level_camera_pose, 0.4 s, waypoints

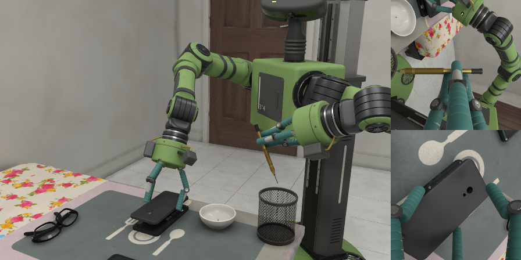R -88 400 789, -24 86 -45, -41 -51 -76, 86. L 148 233 749, -67 42 61, -61 -79 -12, 12. Camera 446, 0 27 96, 100 0 0
R478600447476586455459449424086 L537558437433542561439421488012

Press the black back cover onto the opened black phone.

R478605447476586455459449424084 L537558437433542561439421488007
